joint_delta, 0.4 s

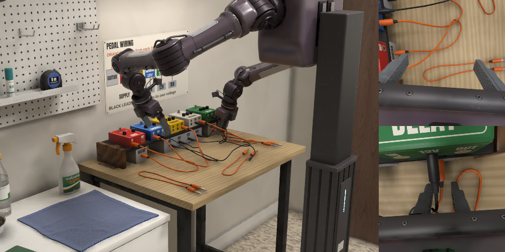R joints 28 36 -52 71 -41 -40 84, 530 -240 33, 30 0 -95, 0 -100 0, 30. L joints 41 57 -53 83 -78 5 4, 446 264 182, -10 -46 -88, -98 21 0, 110. Torso joints 913. Base. Camera -833 1639 741, 61 -74 -28, -77 -64 1

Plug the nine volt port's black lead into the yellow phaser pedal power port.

R484542542601433465558500 L500501500501500500500500 B500500500
